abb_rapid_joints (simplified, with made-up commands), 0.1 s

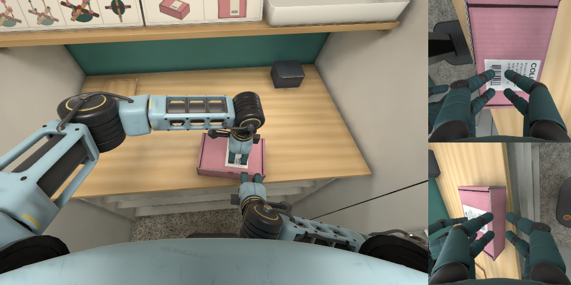R joints 5 37 -73 141 -24 -101 -102, 290 -102 97, 61 -8 -79, -79 9 -61, 19, tips 19 -17 131, 19 17 131, -19 18 131, -19 -17 131. L joints 71 3 -93 87 -111 85 78, 395 -76 106, 4 0 -100, 99 -12 4, 14, tips 19 15 131, 19 -15 131, -19 -15 131, -19 15 131. Torso joints 824. Base. Head 0 60. Camera 120 -1 647, 50 0 -86, 0 -100 0
T_ROB_R: MoveAbsJ [4.7,37.1,-73.4,140.6,-23.6,-100.6,-101.7], v10, fine, tool0;
T_ROB_R: g_MoveTo 18.6;
T_ROB_R: Set_thumb [18.5,-17.5,131.1];
T_ROB_R: Set_index [18.6,17.3,131.1];
T_ROB_R: Set_middle [-18.6,17.6,131.0];
T_ROB_R: Set_ring [-18.6,-17.2,131.1];
T_ROB_L: MoveAbsJ [71.2,3.4,-93.1,86.8,-110.8,84.5,78.0], v10, fine, tool0;
T_ROB_L: g_MoveTo 14.1;
T_ROB_L: Set_thumb [18.6,15.2,131.2];
T_ROB_L: Set_index [18.6,-15.0,131.1];
T_ROB_L: Set_middle [-18.6,-15.2,130.9];
T_ROB_L: Set_ring [-18.6,15.2,131.0];
Set_torso [823.8];
Set_base [0.0,0.0,0.0];
Set_head [-0.1,59.6];

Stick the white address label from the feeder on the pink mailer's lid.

T_ROB_R: g_MoveTo 24.9;
T_ROB_R: Set_thumb [18.5,-23.5,131.1];
T_ROB_R: Set_index [18.6,23.3,131.2];
T_ROB_R: Set_middle [-18.6,23.5,131.0];
T_ROB_R: Set_ring [-18.6,-23.3,131.1];
T_ROB_L: MoveAbsJ [71.3,5.3,-92.6,88.4,-110.5,84.1,77.4], v80, fine, tool0;
T_ROB_L: g_MoveTo 20.2;
T_ROB_L: Set_thumb [18.5,21.2,131.2];
T_ROB_L: Set_index [18.6,-21.0,131.1];
T_ROB_L: Set_middle [-18.6,-21.2,130.9];
T_ROB_L: Set_ring [-18.6,21.1,131.1];
